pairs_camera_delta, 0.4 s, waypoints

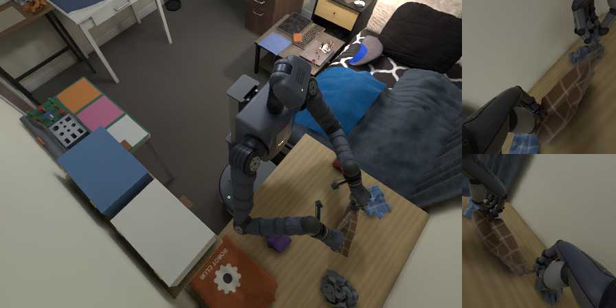R 444 374 1079, 19 48 86, 93 19 -31, 0, tips 14 52 119, 21 56 125, 4 54 124, -13 51 122, -27 53 109. L 587 248 1174, 12 55 82, -52 -67 53, 0, tips 17 -52 120, 18 -58 126, 3 -52 124, -13 -49 121, -27 -51 109. Base. Camera 1310, -3 -44 -90

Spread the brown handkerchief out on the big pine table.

R: position x=-32 y=-9 z=+38 rotation rx=+1.2 ry=-2.1 rz=+2.1 thumb thumb_x=+4 thumb_y=+17 thumb_z=-9 index index_x=-1 index_y=-16 index_z=-7 middle middle_x=+0 middle_y=-7 middle_z=-3 ring ring_x=+0 ring_y=+1 ring_z=+0 little little_x=+0 little_y=+0 little_z=+0 | L: position x=-28 y=-9 z=+37 rotation rx=+0.3 ry=+0.0 rz=+0.0 thumb thumb_x=+3 thumb_y=-19 thumb_z=-11 index index_x=+1 index_y=+22 index_z=-9 middle middle_x=+1 middle_y=+7 middle_z=-3 ring ring_x=+0 ring_y=+0 ring_z=+0 little little_x=+0 little_y=+0 little_z=+0 | base forward=+0 left=+0 turn_left=+0.0
